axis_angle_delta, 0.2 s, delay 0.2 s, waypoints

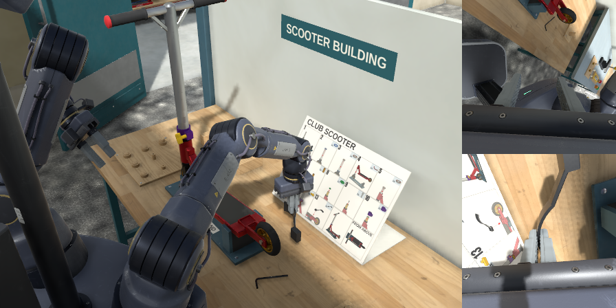R 657 -233 791, 0 0 -100, -74 67 0, 4. L 328 175 1080, 0 -71 -71, 0 -71 71, 54. Base. Camera -408 -602 1723, 74 40 -54, 45 -89 -5

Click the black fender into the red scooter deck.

right position: 0.0 0.0 10.2; rotation: -0.97 -0.17 0.18 0.1
left position: 0.0 0.1 0.0
base: 0.0 0.0 0.0
